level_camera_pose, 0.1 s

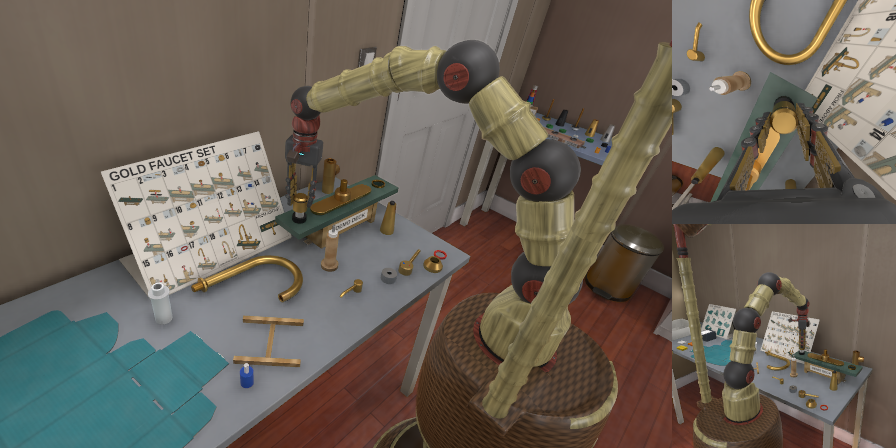R -41 638 1027, -1 100 0, -96 -1 27, 39. Base. Camera 818, 5 57 82, 100 -9 0
R490659507499600500404499527039 B500500500

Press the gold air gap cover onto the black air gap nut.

R490663507499600500404499527031
